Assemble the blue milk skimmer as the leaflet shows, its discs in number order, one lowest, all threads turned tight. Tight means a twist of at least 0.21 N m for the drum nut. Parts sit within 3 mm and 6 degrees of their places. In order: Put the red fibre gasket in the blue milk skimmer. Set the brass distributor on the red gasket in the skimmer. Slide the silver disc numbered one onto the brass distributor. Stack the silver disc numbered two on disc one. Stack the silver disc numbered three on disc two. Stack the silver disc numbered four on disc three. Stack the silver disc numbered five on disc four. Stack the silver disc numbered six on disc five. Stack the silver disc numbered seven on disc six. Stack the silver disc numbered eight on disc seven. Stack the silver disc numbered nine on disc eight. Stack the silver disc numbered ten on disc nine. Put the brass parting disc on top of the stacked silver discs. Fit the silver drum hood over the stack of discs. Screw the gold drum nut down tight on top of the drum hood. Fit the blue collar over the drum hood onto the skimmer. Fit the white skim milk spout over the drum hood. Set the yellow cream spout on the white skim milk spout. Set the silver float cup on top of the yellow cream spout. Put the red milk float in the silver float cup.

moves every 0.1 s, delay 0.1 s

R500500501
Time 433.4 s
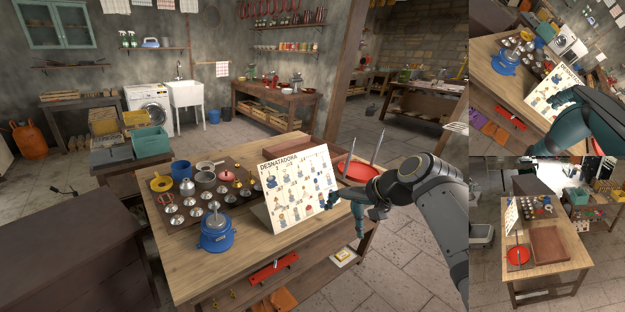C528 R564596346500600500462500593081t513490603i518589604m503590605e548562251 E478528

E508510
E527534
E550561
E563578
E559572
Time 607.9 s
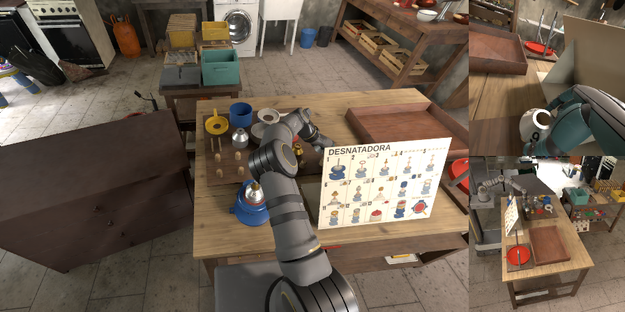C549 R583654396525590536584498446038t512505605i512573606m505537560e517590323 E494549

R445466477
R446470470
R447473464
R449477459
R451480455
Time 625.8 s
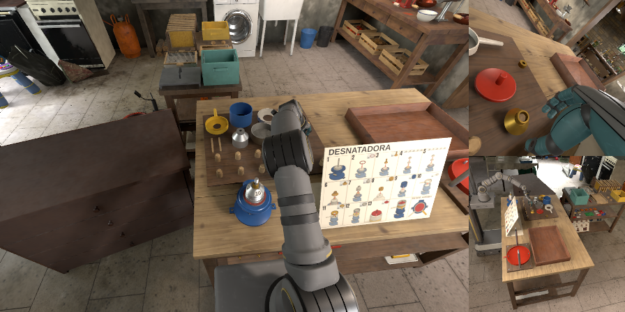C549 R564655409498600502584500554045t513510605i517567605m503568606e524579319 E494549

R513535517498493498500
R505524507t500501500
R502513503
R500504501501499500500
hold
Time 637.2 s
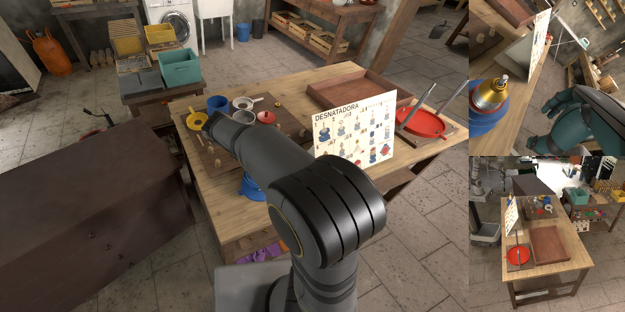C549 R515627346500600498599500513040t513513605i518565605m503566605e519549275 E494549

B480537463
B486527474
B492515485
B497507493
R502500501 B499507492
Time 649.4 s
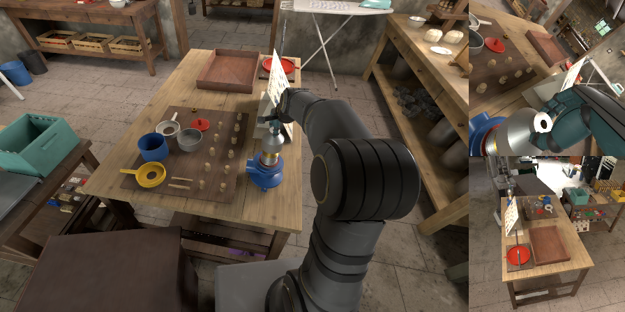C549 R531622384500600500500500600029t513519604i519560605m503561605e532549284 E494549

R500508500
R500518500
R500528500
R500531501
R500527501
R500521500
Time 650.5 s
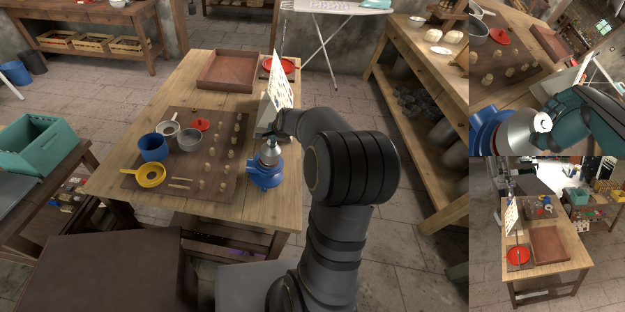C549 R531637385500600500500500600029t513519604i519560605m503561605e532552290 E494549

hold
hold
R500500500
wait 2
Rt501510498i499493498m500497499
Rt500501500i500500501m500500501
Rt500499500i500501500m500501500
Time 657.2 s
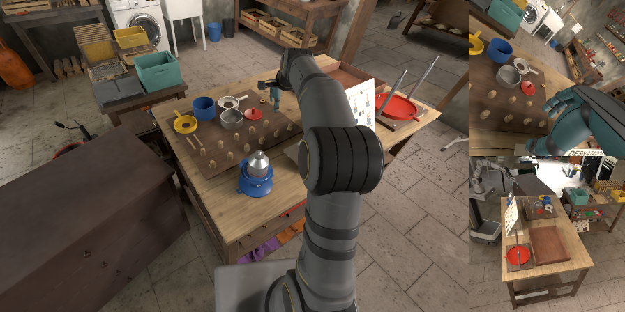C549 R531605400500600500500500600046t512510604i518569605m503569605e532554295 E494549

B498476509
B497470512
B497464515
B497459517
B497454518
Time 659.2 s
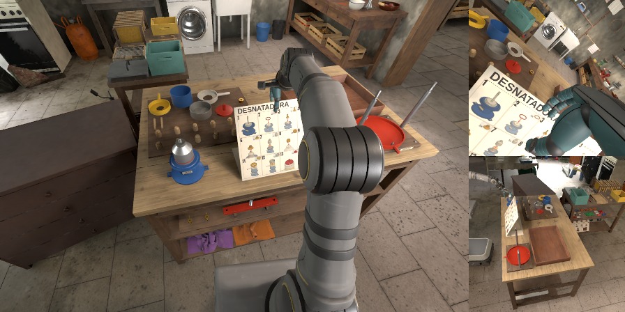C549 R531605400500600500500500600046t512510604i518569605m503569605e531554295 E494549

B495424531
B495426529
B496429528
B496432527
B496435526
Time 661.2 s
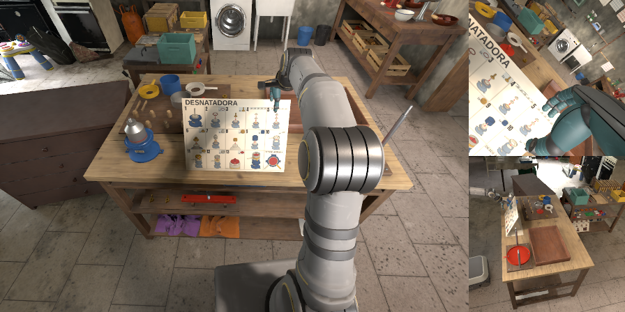C549 R531605400500600500500500600046t512510604i518569605m503569605e532554295 E494549

B498477509
B498471511
B498466513
B497460515
B496455518
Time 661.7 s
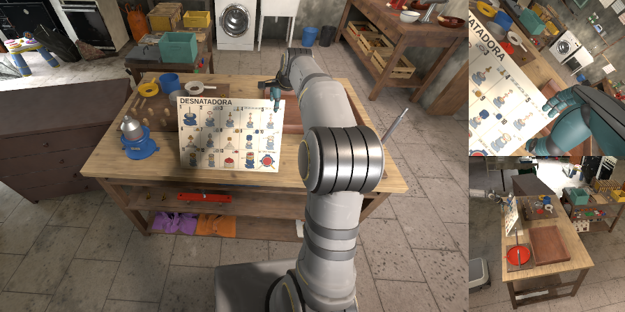C549 R531605400500600500500500600046t512510604i518569605m503569605e532554295 E494549

B496450520
B496445521
B496441522
B496437524
B496433526
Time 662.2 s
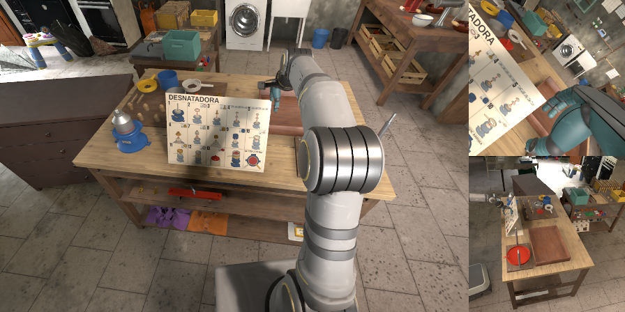C549 R531605400500600500500500600046t512510604i518569605m503569605e532554295 E494549

B496430527
B495428528
B495426529
B495423530
B495422530
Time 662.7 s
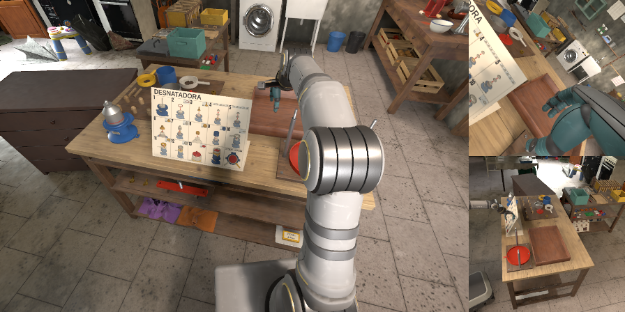C549 R531605400500600500500500600046t512510604i518569605m503569605e532554295 E494549

B495421530
B495421530
B495421531
B495422531
B495423530
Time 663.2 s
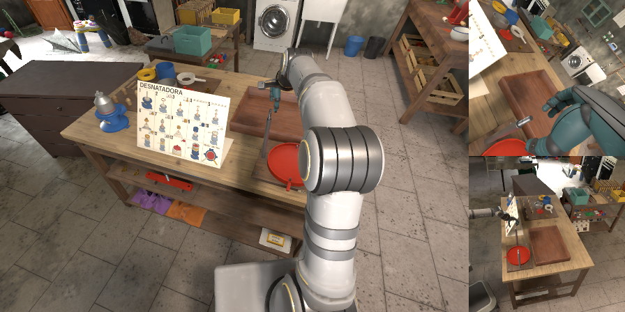C549 R531605400500600500500500600046t512510604i518569605m503569605e531554295 E494549

B495424529
B495426528
B495429527
B496432526
B496435525
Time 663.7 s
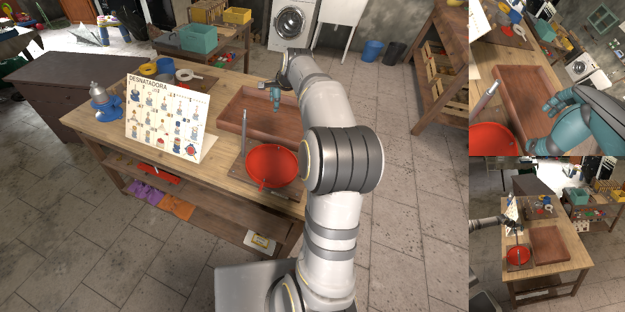C549 R531605400500600500500500600046t512510604i518569605m503569605e531554295 E494549

B496439524
B496443522
B496448520
B496452518
B497457517
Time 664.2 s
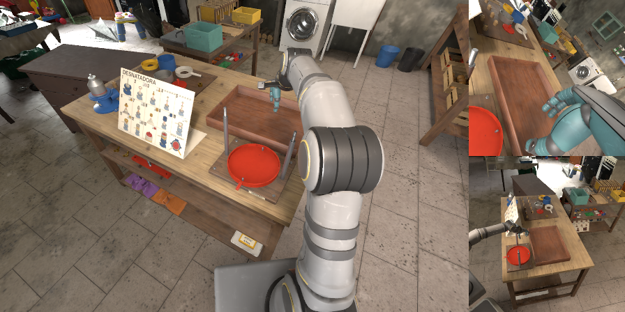C549 R531605400500600500500500600046t512510604i518569605m503569605e531554295 E494549

B497463515
B498469512
B498475509
B498480507
B499486505
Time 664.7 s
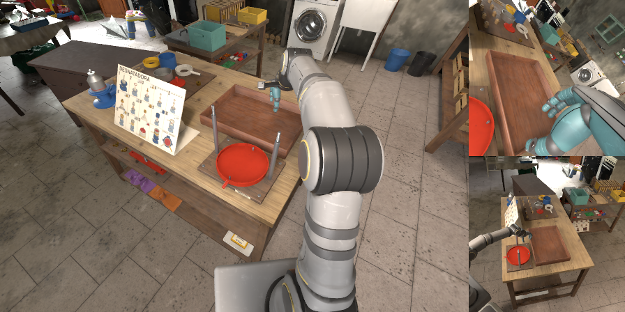C549 R531605400500600500500500600046t512510604i518569605m503569605e531554295 E494549

B499493503
B500497502
B500497502
B501494504
B500490506
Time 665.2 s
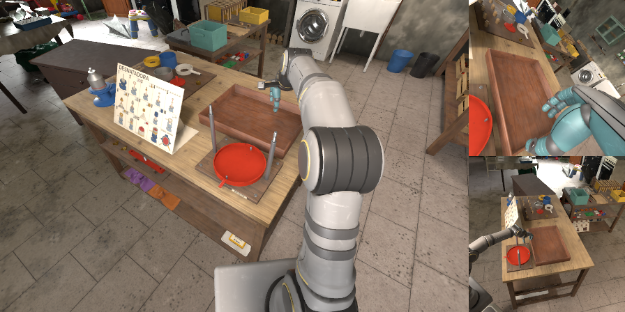C549 R531605400500600500500500600046t512510604i518569605m503569605e532554295 E494549

B500486508
B501482510
B501479512
B501476514
B501472516
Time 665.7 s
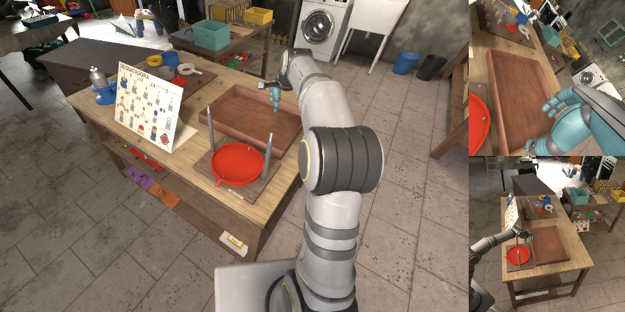C549 R531605400500600500500500600046t512510604i518569605m503569605e532554295 E494549

B502468518
B502465520
B502462522
B502459524
B503455526
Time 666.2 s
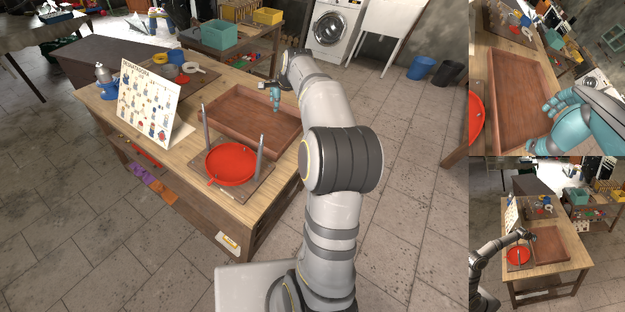C549 R531605400500600500500500600046t512510604i518569605m503569605e532554295 E494549

B503452528
B503449529
B503447531
B504444532
B504441534
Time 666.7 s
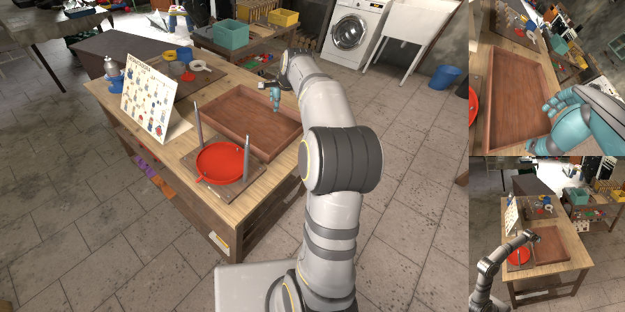C549 R531605400500600500500500600046t512510604i518569605m503569605e532554295 E494549

B504439535
B504437537
B505434538
B505432539
B505430540
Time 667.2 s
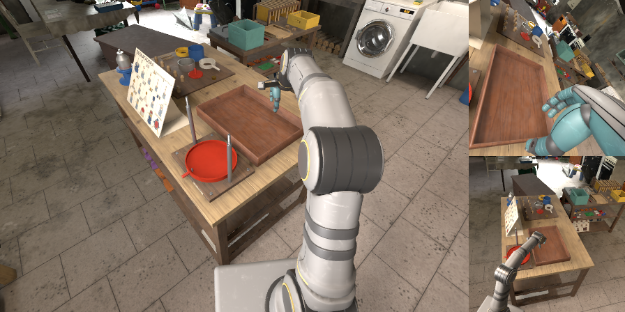C549 R531605400500600500500500600046t512510604i518569605m503569605e532554295 E494549

B505428542
B506426543
B506425543
B506424544
B506423545
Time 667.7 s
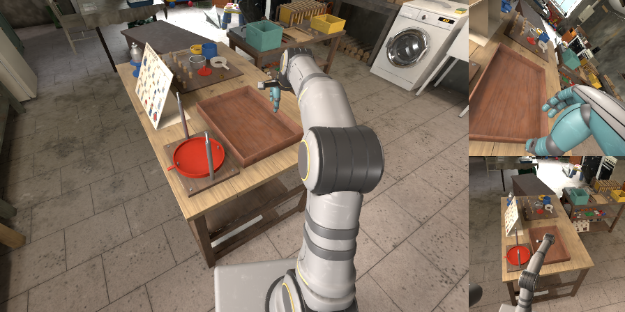C549 R531605400500600500500500600046t512510604i518569605m503569605e531554295 E494549

B506421546
B506420546
B506419546
B506419547
B506419547
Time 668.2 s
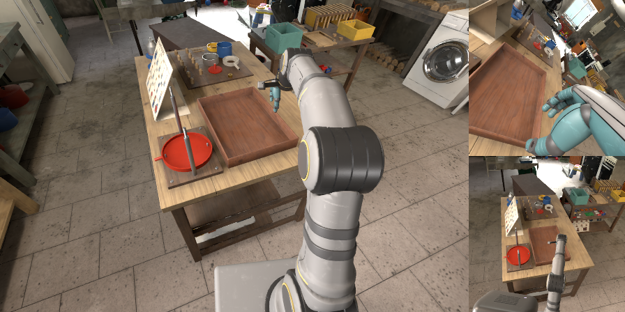C549 R531605400500600500500500600046t512510604i518569605m503569605e531554295 E494549

B506419548
B507418547
B507418547
B506418547
B506419548
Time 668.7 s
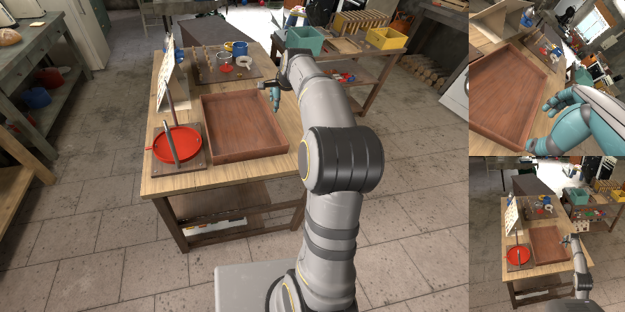C549 R531605400500600500500500600046t512510604i518569605m503569605e531554295 E494549

B506419547
B506420546
B506420546
B506422545
B506423545
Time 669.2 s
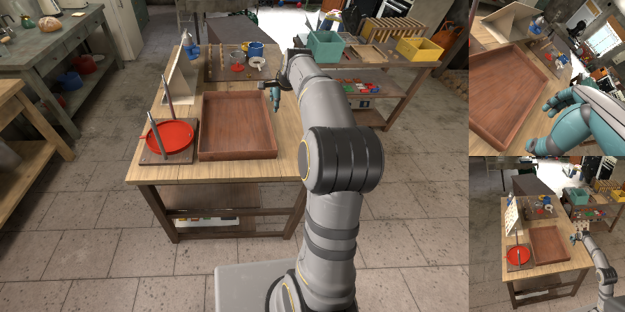C549 R531605400500600500500500600046t512510604i518569605m503569605e531554295 E494549

B506424544
B506425543
B505427542
B505429541
B505431540
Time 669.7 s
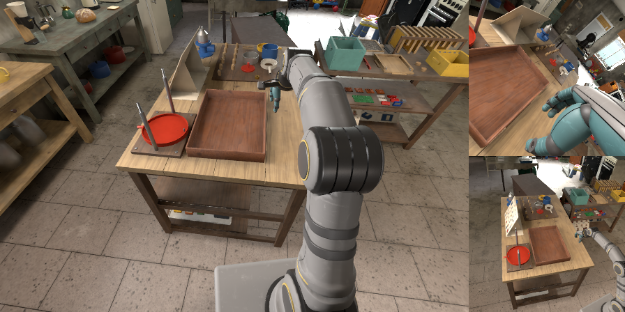C549 R531605400500600500500500600046t512510604i518569605m503569605e531554295 E494549

B505433539
B505435538
B504438536
B504440534
B504442533
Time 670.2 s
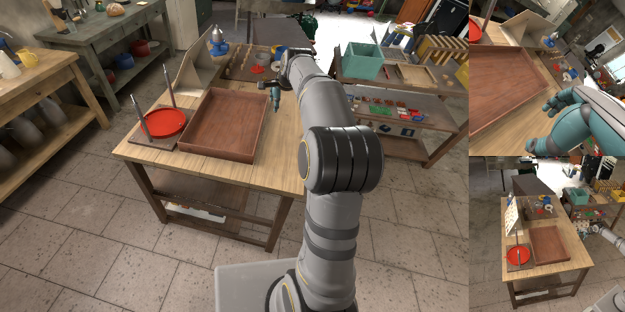C549 R531605400500600500500500600046t512510604i518569605m503569605e531554295 E494549

B504445532
B503448530
B503451528
B503454527
B503457525
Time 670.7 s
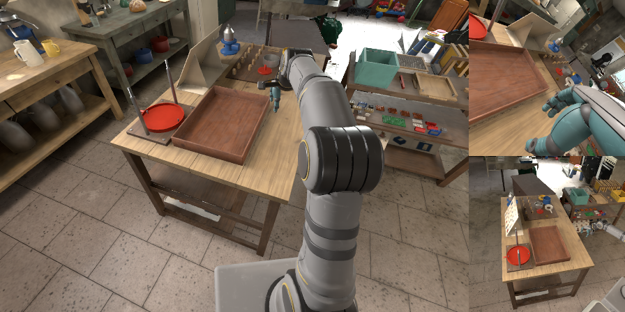C549 R531605400500600500500500600046t512510604i518569605m503569605e531554295 E494549

B502460523
B502463521
B501466520
B501470518
B501474515
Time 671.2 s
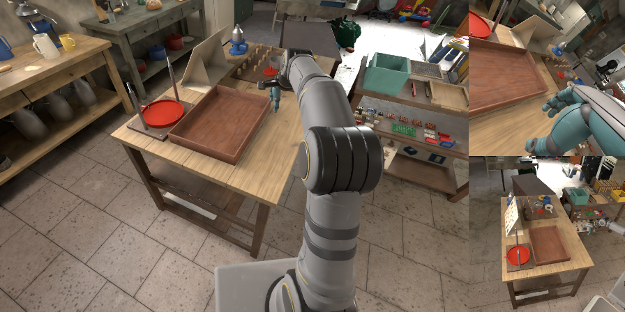C549 R531605400500600500500500600046t512510604i518569605m503569605e532554295 E494549

B502477513
B501480511
B501484510
B500488507
B500491505
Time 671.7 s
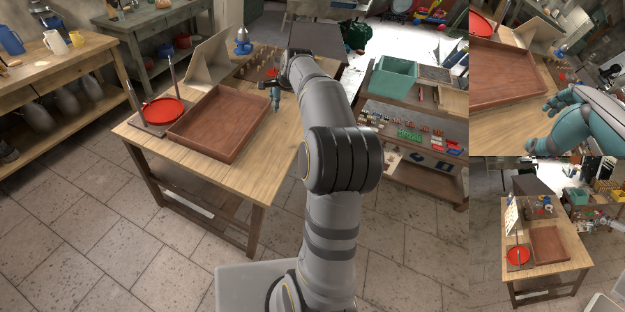C549 R531606400500600500500500600046t512510604i518569605m503569605e531554295 E494549

B500495503
B501497503
B501494506
B502486513
B503478521
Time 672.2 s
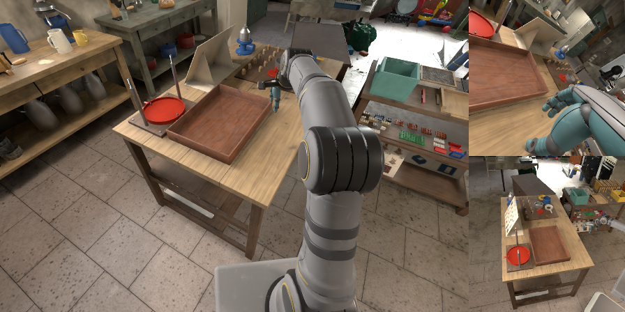C549 R531605400500600500500500600046t512510604i518569605m503569605e532554295 E494549

B505469530
B506461538
B508454545
B510448551
B511442557
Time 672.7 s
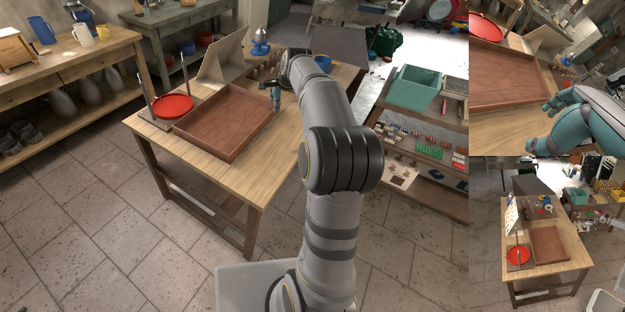C549 R531605400500600500500500600046t512510604i518569605m503569605e532554295 E494549

B512436562
B513432566
B514429569
B515427572
B515426573
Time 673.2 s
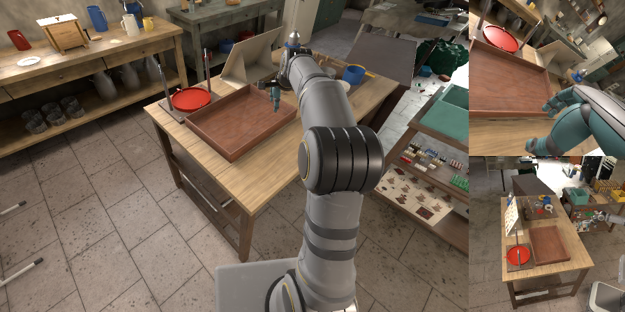C549 R531605400500600500500500600046t512510604i518569605m503569605e531554295 E494549

B515426573
B515426573
B514428571
B514431568
B513435564
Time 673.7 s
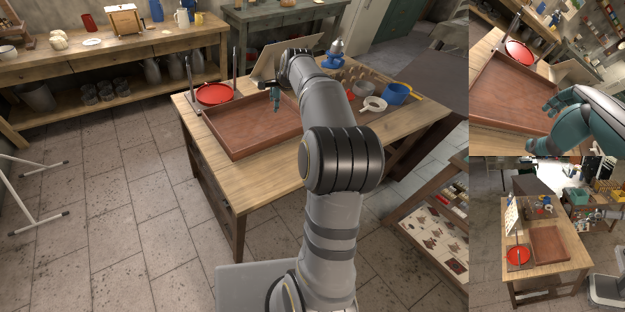C549 R531605400500600500500500600046t512510604i518569605m503569605e531554295 E494549

B512439560
B510444554
B508451548
B507458542
B506465534
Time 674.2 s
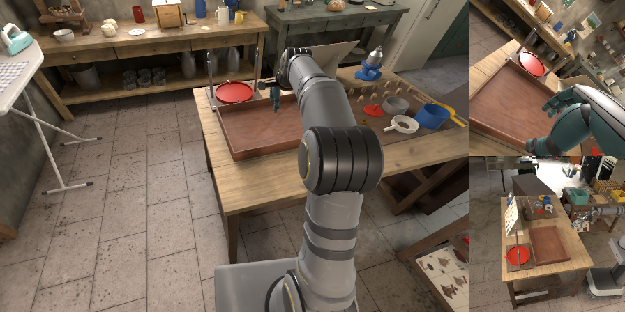C549 R531606400500600500500500600046t512510604i518569605m503569605e531554295 E494549

B505473526
B503482518
B501491510
hold
hold
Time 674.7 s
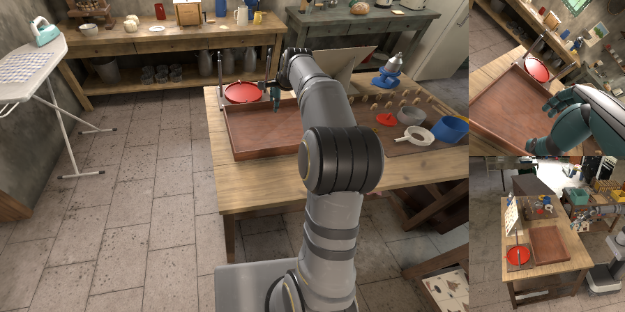C549 R531606400500600500500500600046t512510604i518569605m503569605e531554295 E494549

hold
hold
hold
B502497500
B508490502
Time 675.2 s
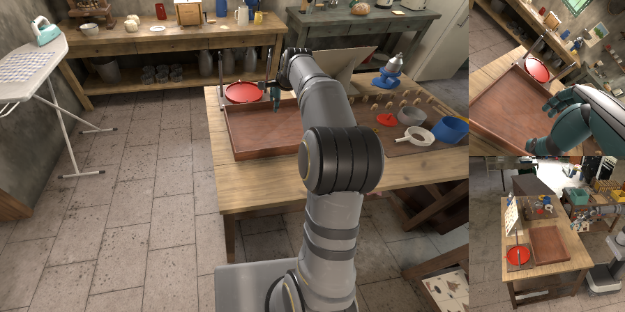C549 R531605400500600500500500600046t512510604i518569605m503569605e531554295 E494549

B516481503
B524471505
B530462506
B536455507
B540450507
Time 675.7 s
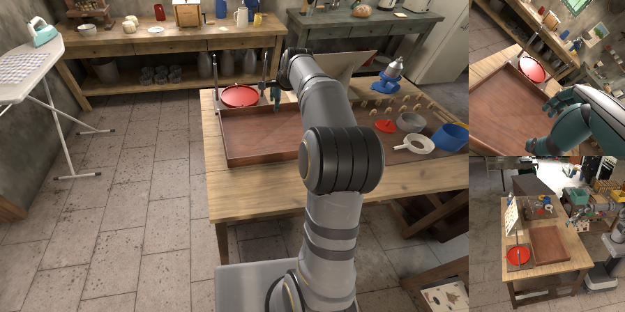C549 R531605400500600501500499600046t512510604i518569605m503569605e530554293 E494549

B543447508
B544446509
B543447509
B540451508
B535456506
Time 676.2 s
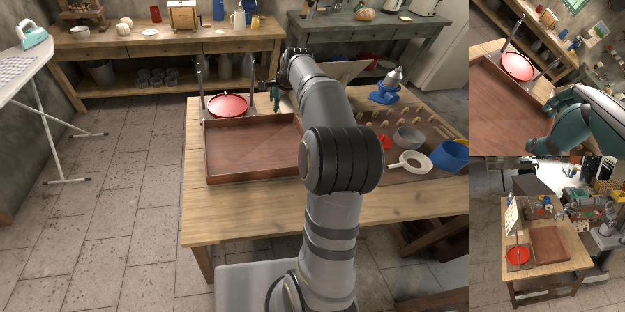C549 R531606400500600500500500600046t512510604i518569605m503569605e529554293 E494549

B530463505
B523471504
B515481503
B507491502
hold
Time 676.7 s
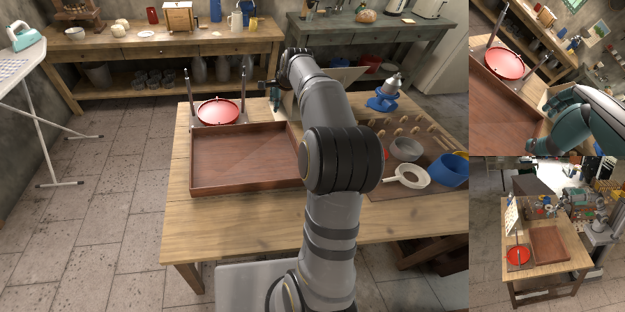C549 R531606400500600500500500600046t512510604i518569605m503569605e530554294 E494549

hold
hold
hold
R511506500500501500500
R523512498500503500500
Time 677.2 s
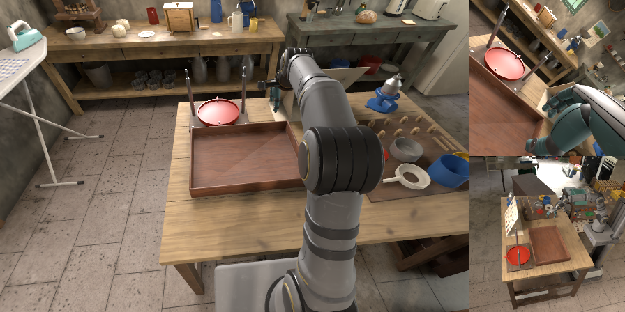C549 R531605400500600500500500600046t512510604i518569605m503569605e531554295 E494549

R539521497500504500500
R550527496500506500500
R558532496500506500500
R560534496500507500500
R561535496500507500500
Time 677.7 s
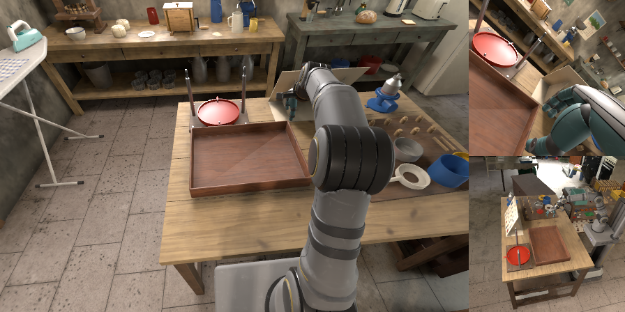C549 R548615398500600500507500600046t512510604i518569605m503569605e535555296 E494549

R561535496500507500500
R561534495500507500500
R561534495500507500500
R561534495500507500500
R561534496500507500500
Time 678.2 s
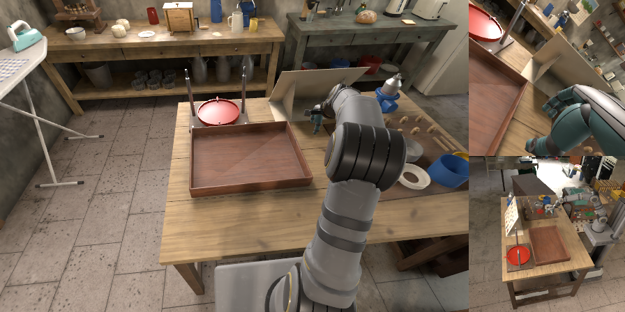C549 R572629397500600500516500599046t512510604i518569605m503569605e543558300 E494549

R561534495500507500500
R561534495500507500500
R561535495500507500500
R561535495500507499500
R561534496500508499500
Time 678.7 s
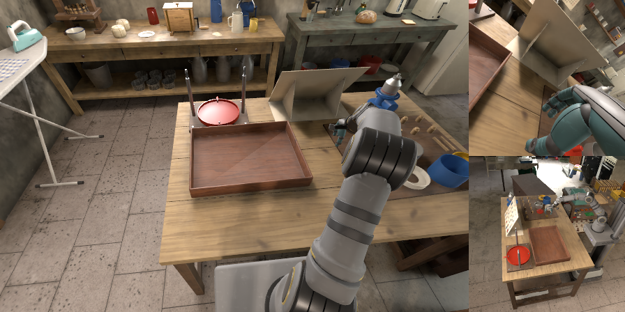C549 R597643395499600500526500597046t512510604i518569605m503569605e555566306 E494549

R561534496500507499500
R560535496501507500500
R558536495501507500500
R552540495501506500500
R543543496500505499500
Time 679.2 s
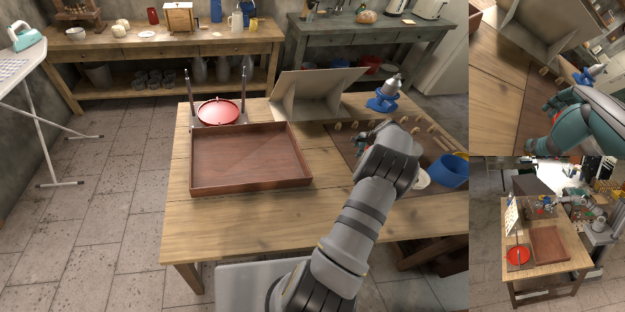C549 R621657393499600500535500594046t512510604i518569605m503569605e568581310 E494549

R529542498
R516537499500502499500
R507524500
hold
hold
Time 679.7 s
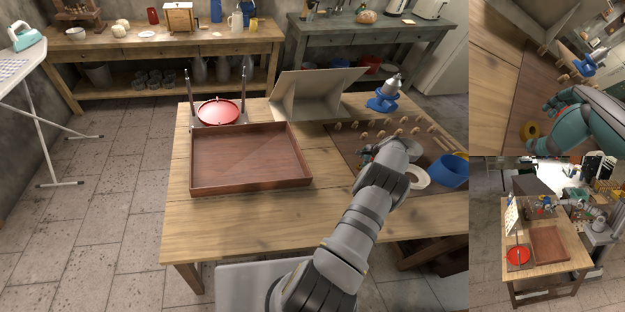C549 R631672392500600500539500592046t512510604i518569605m503569605e575597312 E494549

hold
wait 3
R498499500
hold
hold
hold
